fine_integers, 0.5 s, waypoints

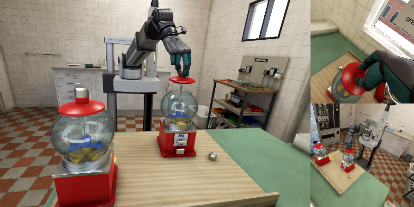R 681 185 336, -4 18 -98, 98 21 0, 22, tips 15 27 122, 24 63 123, 6 64 123, -8 28 65, -17 31 57. Base. Camera 1234 -17 401, -93 17 -32, 16 98 6
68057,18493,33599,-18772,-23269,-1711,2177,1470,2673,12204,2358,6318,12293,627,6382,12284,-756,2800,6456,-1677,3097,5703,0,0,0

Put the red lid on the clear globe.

68038,18460,30825,-18741,-23252,-1873,704,1612,4343,11702,2208,5421,12085,580,5620,11994,-778,2804,6388,-1621,3107,5780,1,4,-1
